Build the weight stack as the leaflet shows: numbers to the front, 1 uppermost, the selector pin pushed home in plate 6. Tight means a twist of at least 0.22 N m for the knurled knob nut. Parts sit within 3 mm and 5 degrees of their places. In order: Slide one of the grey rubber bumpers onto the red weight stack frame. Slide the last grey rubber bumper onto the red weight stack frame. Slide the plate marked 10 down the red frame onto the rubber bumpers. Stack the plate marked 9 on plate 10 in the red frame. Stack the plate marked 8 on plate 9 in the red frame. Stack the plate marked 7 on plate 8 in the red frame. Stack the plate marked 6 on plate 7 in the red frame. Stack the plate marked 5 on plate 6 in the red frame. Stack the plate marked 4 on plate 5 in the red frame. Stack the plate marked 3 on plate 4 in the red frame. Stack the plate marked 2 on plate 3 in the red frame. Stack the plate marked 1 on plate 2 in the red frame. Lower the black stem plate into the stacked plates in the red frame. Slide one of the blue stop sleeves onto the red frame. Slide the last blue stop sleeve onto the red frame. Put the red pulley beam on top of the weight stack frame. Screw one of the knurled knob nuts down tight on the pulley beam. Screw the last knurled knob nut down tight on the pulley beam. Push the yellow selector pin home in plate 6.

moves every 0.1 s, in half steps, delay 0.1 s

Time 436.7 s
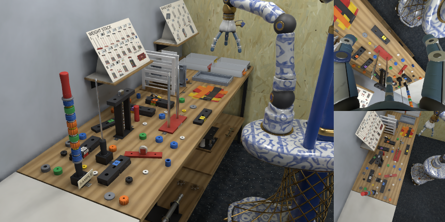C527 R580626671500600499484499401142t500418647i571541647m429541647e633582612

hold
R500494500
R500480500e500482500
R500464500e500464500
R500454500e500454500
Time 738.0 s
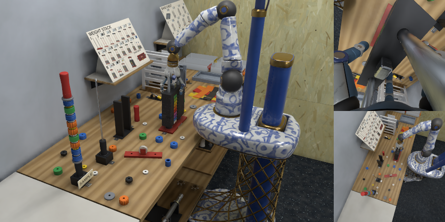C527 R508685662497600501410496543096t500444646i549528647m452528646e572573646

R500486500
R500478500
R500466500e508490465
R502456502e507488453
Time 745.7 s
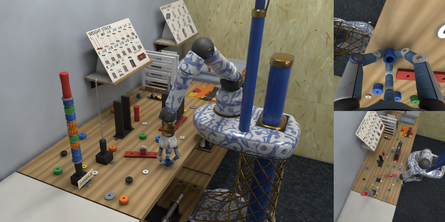C527 R503734563500600500410500544022t500481646i517510646m484509646e538598573

Rt500509496
hold
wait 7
R500486500
R500470502
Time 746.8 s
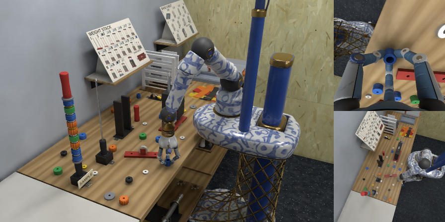C527 R503734563500600500410500544021t500482646i517510646m484509646e538598573

R501448508
R502432518
R502416534
R503406549
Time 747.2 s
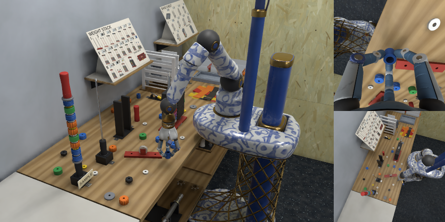C527 R503722566500600500410500544021t500482646i517510646m484509646e544591576

R503400563
R502396573i487492493m513495494
R501396577
R503398577
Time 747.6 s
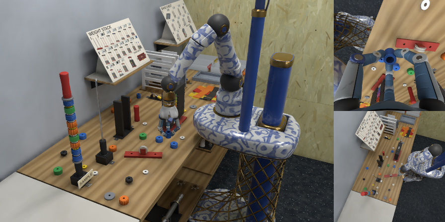C527 R504700579500600499410500544021t500482646i517510646m484509646e555578591

R503400579
R503400583
R500402587
R502404589
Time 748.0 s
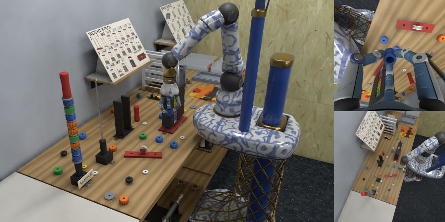C527 R504679596500600499410500544021t500482646i517509646m484509646e568570611

R502406589
R502406589e548502572
R502406589e543506565
R502406589
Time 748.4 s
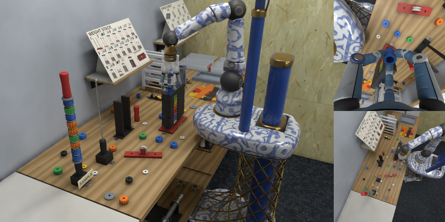C527 R505659614500600499410500544021t500482646i517509646m484509646e580569628

R502414593
R499424595
R495444600
R491464602e494500499
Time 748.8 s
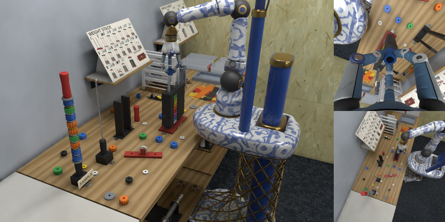C527 R505642633500600499410500543021t500482646i517509646m484509646e587570637

R490490587
R492506568
R494514540
R496514518
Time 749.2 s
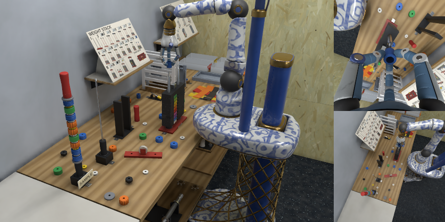C527 R504641650500600499410501544021t500482646i517509646m484509646e584570636

R497508506
Ri486492493m512494494
R500500500502502500500
R500500500
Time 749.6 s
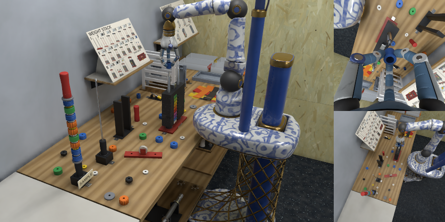C527 R504642651500600500410500544021t500482646i517509646m484509646e583570634

hold
hold
R500502496
R501506490
R502510484
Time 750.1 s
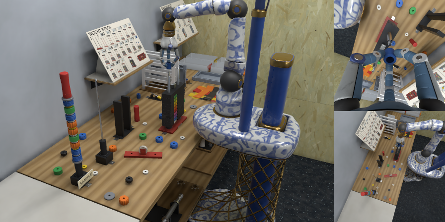C527 R504642651500600500410500544021t500482646i517509646m484509646e583570634

R502514484
R502518486
R501524490
R501528494
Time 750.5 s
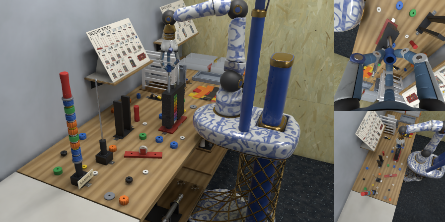C527 R504646648500600500410500544021t500482646i517509646m484509646e583570635

R500528498
R500524500
R500520500
R500514500
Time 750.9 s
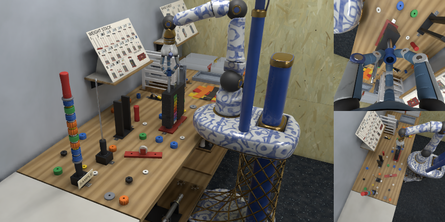C527 R504652647500600500410500544021t500482646i517509646m484509646e582570633

R500508500
R500504500
hold
hold
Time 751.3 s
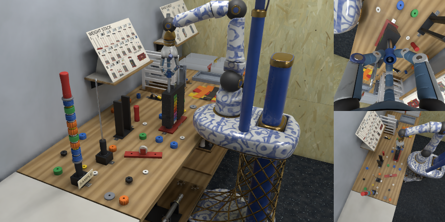C527 R504653648500600500410500544021t500482646i517510646m484509646e581570632

R500516498
R500534498
R500554498
R500570498
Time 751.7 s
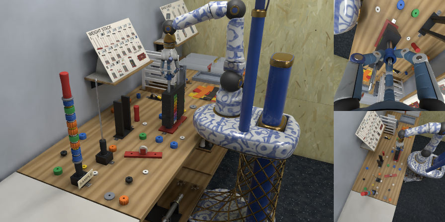C527 R504658648500600500410500544021t500482646i517510646m484509646e580569631

R500572498
R498564498
R498546498
R500528498e473504471
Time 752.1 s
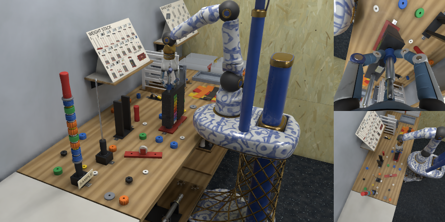C527 R504672648501600500410500544021t500482645i516510646m483509646e571569621

R500512498
R500504498
hold
hold
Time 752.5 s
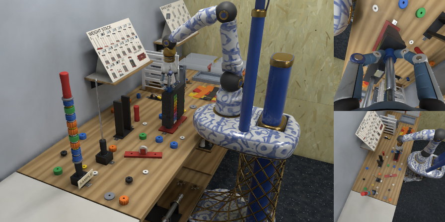C527 R504675648500600500410500544021t500482645i516510646m483509646e567570617

Rt500504499i494495497m507497498
Rt500501500i499500500m501500500
Rt500499500i501500500m499500500
Rt500498500i501501500m499501500
Rt500498499i502500499m499501499
Rt500497499i503501499m498501499
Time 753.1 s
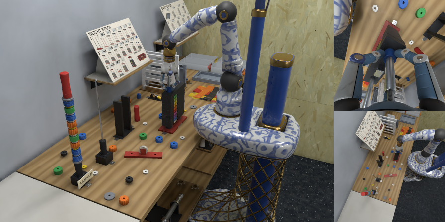C527 R504675648500600500410500544025t500480646i517511646m481510647e567570617

Rt500495500i505502500m496503499
Rt500495501m496503500
Ri503501501m498502501
Rt500498501m499501501
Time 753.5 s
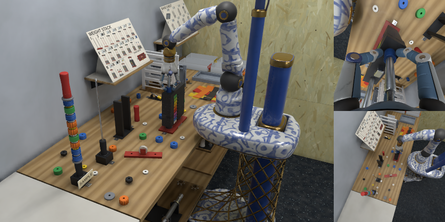C527 R504675647500600500410500544034t500475646i521513646m478512646e567570617

hold
hold
R500490500500498500500t500494500i505503500m496503500
R500476500i506503500m495503500
R500452500t500495500m496503500
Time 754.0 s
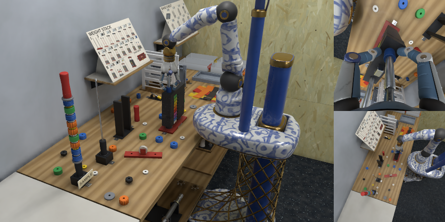C527 R504674647500600500410500544039t500472647i524514647m476514647e568570618

R500430502
R496418514500502502500
R489420529500506504500
R476446552501512508500
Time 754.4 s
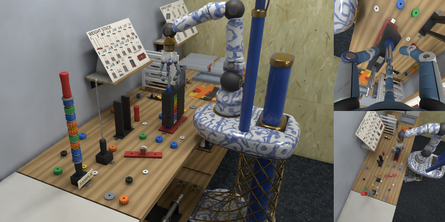C527 R503658649499600500410499544050t500467647i529516647m472516647e578569630

R466482571502518514500
R456518590502528522500
R452542601501534530500
R456560610502536534500
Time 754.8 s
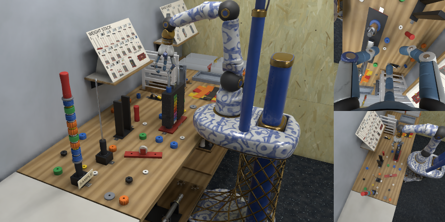C527 R496656665487599501419488558050t500467647i529516647m472516647e571569622

R465572613500534532500
R476580610499532530500
R480586604497528528500
R484586605497526528500
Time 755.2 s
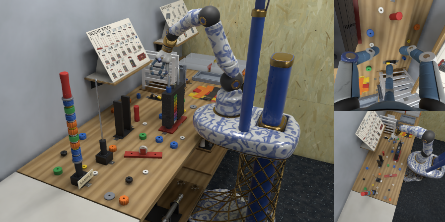C527 R488672687467594506439474575050t500467647i529516647m472516647e549575620

R486588607495526528500
R486588605495526528500e435558595
R487588601493524527500e445566598
R487582597493522527500e457572600
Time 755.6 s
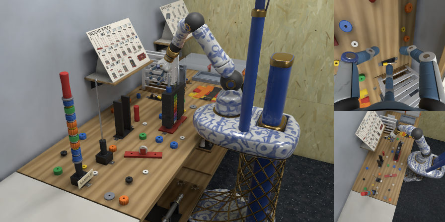C527 R485690709451587509459469586050t500467647i529516647m472516647e534585638

R488576589493520525500
R490560569494516521500
R495542548494512515500
R499520524
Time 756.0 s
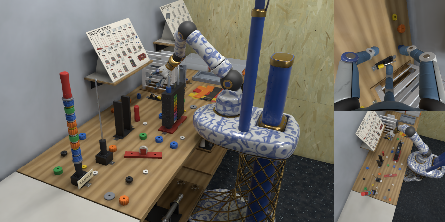C527 R482703725441580511474469591050t500467647i529516647m472516647e527599657

R499506508
R500502500
hold
hold
